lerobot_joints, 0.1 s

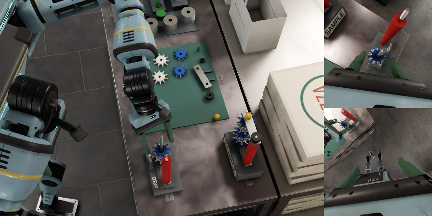R joints 140 33 -71 104 128 -115 84, 336 -145 403, 0 0 -100, 0 -100 0, 110. L joints 122 34 -111 108 -101 45 32, 525 62 96, 36 -40 -84, -75 -66 0, 68. Torso joints 467. Base. Camera 658 -548 1334, -10 51 -86, 98 21 0
{"right_j1.pos": 140.4, "right_j2.pos": 33.4, "right_j3.pos": -71.0, "right_j4.pos": 104.1, "right_j5.pos": 128.3, "right_j6.pos": -115.1, "right_j7.pos": 84.3, "right_grip.pos": 100, "left_j1.pos": 121.7, "left_j2.pos": 34.4, "left_j3.pos": -111.2, "left_j4.pos": 108.3, "left_j5.pos": -100.9, "left_j6.pos": 44.5, "left_j7.pos": 31.8, "left_grip.pos": 62, "t1.pos": 466.9, "forward.pos": 0.0, "left.pos": 0.0, "turn_left.pos": 0.0}

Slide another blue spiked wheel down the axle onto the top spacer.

{"right_j1.pos": 140.4, "right_j2.pos": 33.4, "right_j3.pos": -71.0, "right_j4.pos": 104.2, "right_j5.pos": 128.3, "right_j6.pos": -115.0, "right_j7.pos": 84.4, "right_grip.pos": 100, "left_j1.pos": 124.4, "left_j2.pos": 41.3, "left_j3.pos": -113.1, "left_j4.pos": 116.5, "left_j5.pos": -103.9, "left_j6.pos": 45.5, "left_j7.pos": 36.3, "left_grip.pos": 62, "t1.pos": 467.4, "forward.pos": 0.0, "left.pos": 0.0, "turn_left.pos": 0.0}
